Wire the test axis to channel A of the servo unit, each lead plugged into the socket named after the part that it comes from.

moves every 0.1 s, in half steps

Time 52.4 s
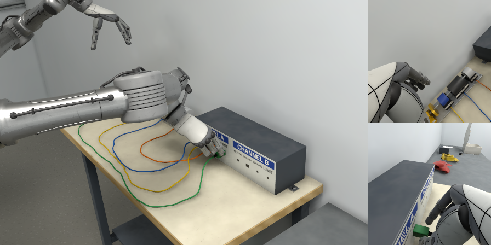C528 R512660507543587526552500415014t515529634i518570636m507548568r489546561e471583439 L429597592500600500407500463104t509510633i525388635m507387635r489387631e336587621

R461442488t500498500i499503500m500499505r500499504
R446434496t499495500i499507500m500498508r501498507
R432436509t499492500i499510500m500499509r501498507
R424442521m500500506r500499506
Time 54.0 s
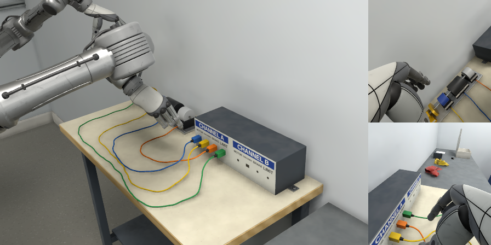C528 R483638515543587525552500414027t514521634i516581636m507547580r489544571e464562449 L429597592500600500407500464104t509510633i525388635m507387635r489387631e336587621

hold
hold
hold
hold
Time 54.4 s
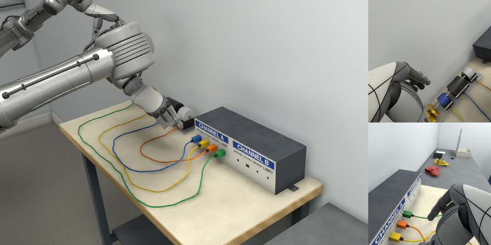C528 R483638515543587525552500414027t514521634i516581636m507547580r489544571e464562449 L429597592500600500407500464104t509510633i525388635m507387635r489387631e336587621

hold
hold
hold
hold
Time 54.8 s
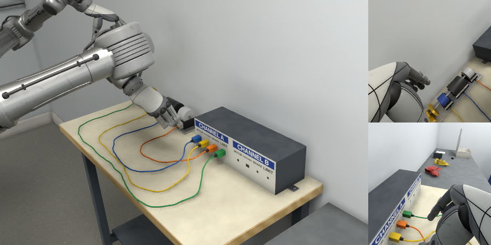C528 R483638515543587525552500414027t514521634i516581636m507547580r489544571e464562449 L429597592500600500407500464104t509510633i525388635m507387635r489387631e336587621

done
